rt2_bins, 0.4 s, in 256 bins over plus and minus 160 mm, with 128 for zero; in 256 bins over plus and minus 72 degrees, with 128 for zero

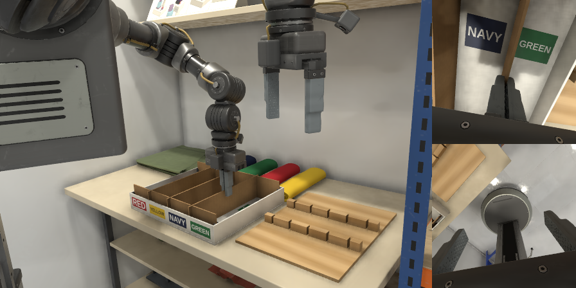R 382 -61 1151, 0 0 -100, 0 -100 0, 110. L 414 359 869, 0 0 -100, 48 -88 0, 2. Base. Camera 114 -545 1259, 28 92 -26, 95 -31 -6

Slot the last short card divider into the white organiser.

0 128 128 128 128 128 128 0 130 129 150 128 128 128 165 128 128 128
